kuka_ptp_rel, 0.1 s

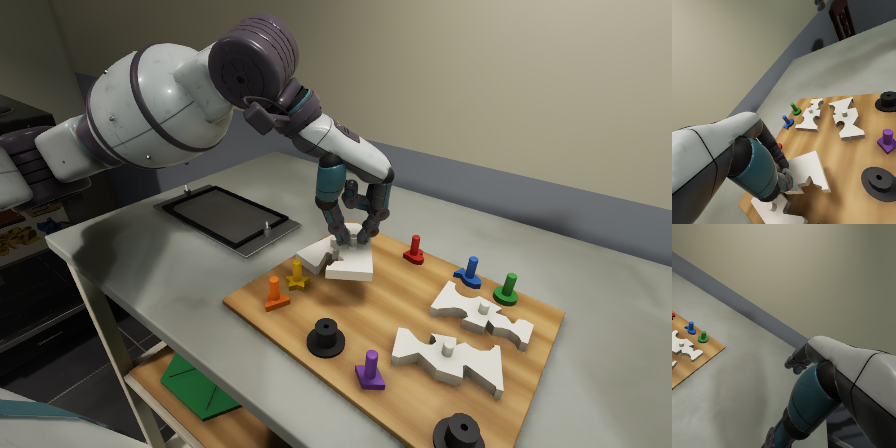R joints 10 66 83 126 80 -114 25, 383 -623 231, 1 1 -100, 94 -34 0, 119, tips 21 -14 152, 30 130 154, 6 130 155. L joints 113 19 -64 116 69 -81 27, 599 -184 91, 0 -1 -100, -45 90 -1, 0, tips 21 -45 153, 24 -73 154, 9 -56 78. Torso joints 279. Camera 175 -281 362, 83 24 -51, 29 -96 3

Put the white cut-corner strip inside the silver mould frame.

L: PTP_REL {A1 0.08, A2 0.96, A3 0.15, A4 0.89, A5 -1.42, A6 -1.30, A7 3.50}
